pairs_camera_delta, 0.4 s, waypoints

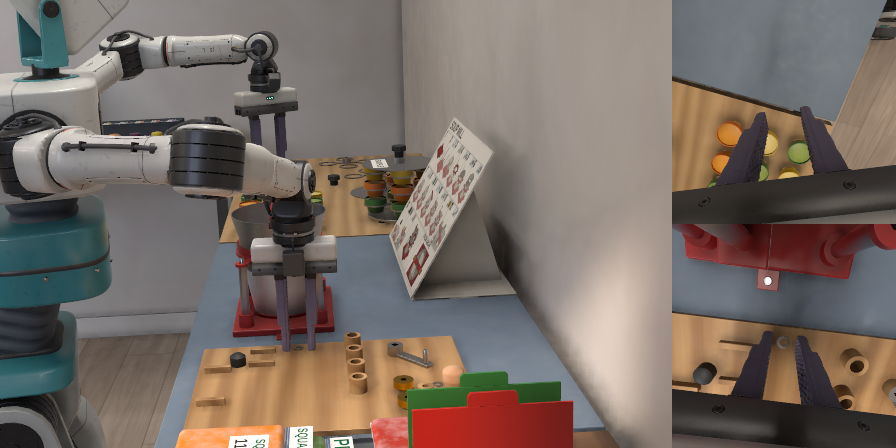R -58 185 1466, 4 96 26, 100 -4 0, 28. L -142 -125 2029, 5 97 26, -89 16 -43, 40. Base. Camera 571, -4 -97 -26

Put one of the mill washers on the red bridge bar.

R: position x=+0 y=+2 z=+1 rotation rx=-0.5 ry=-0.4 rz=-0.3 grip=-28 | L: position x=+1 y=+0 z=+0 | base forward=+0 left=+0 turn_left=+0.0
